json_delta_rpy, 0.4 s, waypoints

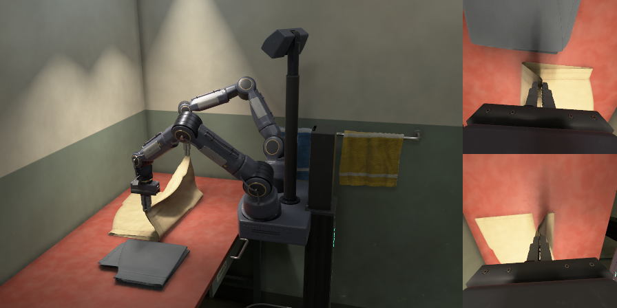R 523 -230 1067, 0 0 -100, -100 0 0, 2. L 538 204 959, 0 0 -100, 100 -1 0, 8. Base. Camera -292 1757 1768, 27 -91 -32, -96 -28 -2

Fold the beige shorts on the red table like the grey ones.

{"right": {"position": {"x": 0.7, "y": 0.0, "z": -0.4}, "grip": 0.01}, "left": {"position": {"x": 0.7, "y": 0.3, "z": -0.3}, "rotation": {"roll": 0.1, "pitch": 0.1, "yaw": 0.1}, "grip": 0.04}, "base": {"forward": 82.9, "left": 0.0, "turn_left": 0.0}}
